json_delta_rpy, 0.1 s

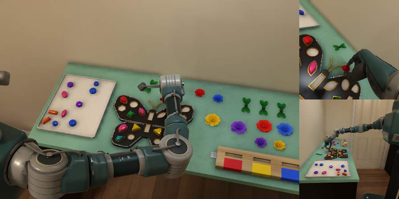R 672 -205 836, 3 1 -100, 89 45 3, 10, tips 15 29 124, 16 63 126, 7 45 63, -10 42 56, -22 41 51. Base. Camera -218 -618 1967, 57 31 -76, 44 -90 -4

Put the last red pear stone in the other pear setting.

{"arm": {"position": {"x": 1.2, "y": -21.9, "z": -1.2}, "rotation": {"roll": 0.1, "pitch": 0.0, "yaw": 3.5}, "grip": 0.00}}
